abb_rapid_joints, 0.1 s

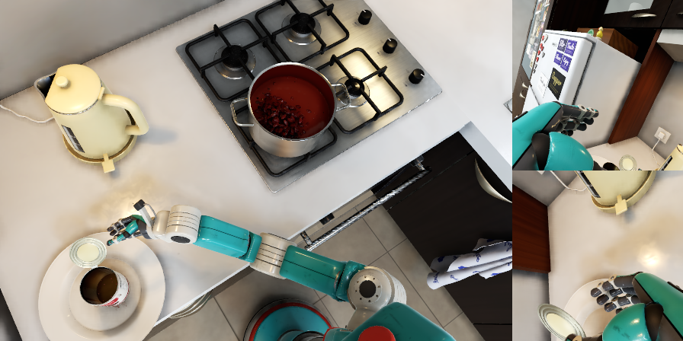R joints 55 13 -5 73 24 -67 119, 546 -158 143, 76 64 -12, 36 -56 -74, 38, tips 10 7 82, 14 55 83, 3 55 83, -8 55 80, -18 57 72. L joints 99 36 -24 141 59 -110 135, 275 66 388, 56 -80 -21, -83 -54 -11, 63, tips 10 8 81, 14 -69 82, 3 -70 83, -8 -70 80, -19 -69 68. Torso joints 405. Camera 283 -53 953, 2 -36 -93, -97 -21 7
T_ROB_R: MoveAbsJ [55.4,12.5,-5.0,72.8,23.7,-67.0,118.9], vmax, fine, tool0;
T_ROB_R: g_MoveTo 38.0;
T_ROB_R: Set_thumb [10.1,7.0,82.2];
T_ROB_R: Set_index [14.1,54.9,82.7];
T_ROB_R: Set_middle [2.8,55.0,82.6];
T_ROB_R: Set_ring [-8.4,55.2,80.3];
T_ROB_R: Set_little [-18.3,56.8,72.5];
T_ROB_L: MoveAbsJ [98.9,35.7,-24.1,140.6,58.8,-110.0,134.9], vmax, fine, tool0;
T_ROB_L: g_MoveTo 63.4;
T_ROB_L: Set_thumb [9.9,7.6,81.3];
T_ROB_L: Set_index [13.9,-69.4,82.1];
T_ROB_L: Set_middle [2.6,-69.7,82.7];
T_ROB_L: Set_ring [-8.3,-70.2,80.2];
T_ROB_L: Set_little [-18.6,-68.6,67.6];
Set_torso [404.9];

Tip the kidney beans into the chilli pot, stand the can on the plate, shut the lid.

T_ROB_R: MoveAbsJ [55.8,12.2,-5.2,72.0,23.4,-66.6,118.9], vmax, fine, tool0;
T_ROB_R: g_MoveTo 36.9;
T_ROB_R: Set_thumb [10.1,9.4,82.2];
T_ROB_R: Set_index [14.1,52.5,82.7];
T_ROB_R: Set_middle [2.9,52.5,82.6];
T_ROB_R: Set_ring [-8.4,52.7,80.3];
T_ROB_R: Set_little [-18.3,54.9,72.5];
